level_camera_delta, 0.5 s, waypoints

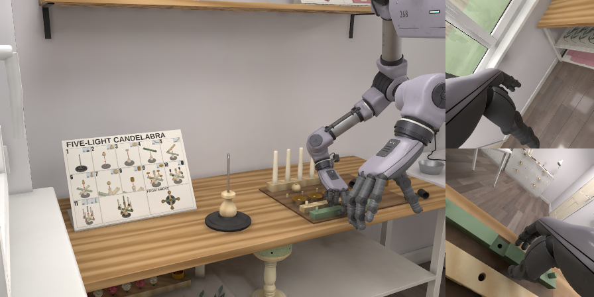R 399 590 1416, 1 100 0, 44 -1 -90, 42, tips 15 18 124, 23 75 126, 5 75 125, -11 40 66, -27 38 60. L 295 315 731, 17 97 -14, 98 -16 13, 96, tips 15 12 123, 26 -105 124, 5 -106 125, -16 -106 122, -40 -102 103. Base. Camera 618, 0 26 97, 100 0 0

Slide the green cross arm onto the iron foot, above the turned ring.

R500502499500500500484t500509500i499489500m500492500r500500499l500499500 L500500500 B500500500
